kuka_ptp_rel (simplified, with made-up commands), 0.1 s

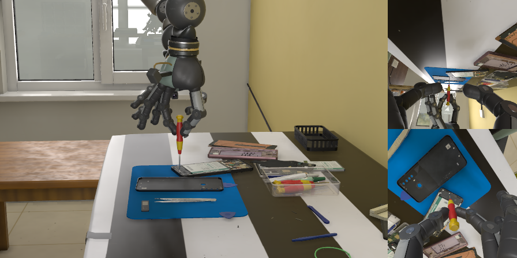R joints 95 0 -120 111 -55 -4 54, 343 49 800, -5 6 -100, -80 59 7, 5, tips 0 -13 144, 23 78 145, 0 11 146, -23 78 145. L joints 76 80 -120 112 -30 24 -63, 347 263 786, 0 -71 -70, 100 0 0, 29, tips 0 25 129, 23 -102 129, 0 -22 131, -23 -103 129. Torso joints 724. Base. Camera 307 -1061 1051, 6 97 -22, 100 -6 0

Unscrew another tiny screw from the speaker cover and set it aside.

R: PTP_REL {A1 1.32, A2 -1.49, A3 -1.05, A4 -0.60, A5 0.81, A6 1.83, A7 -11.48}
R: GRIP(0.0)
L: PTP_REL {A1 0.09, A2 0.09, A3 0.04, A4 0.10, A5 -0.12, A6 -0.01, A7 0.03}
L: GRIP(29.2)
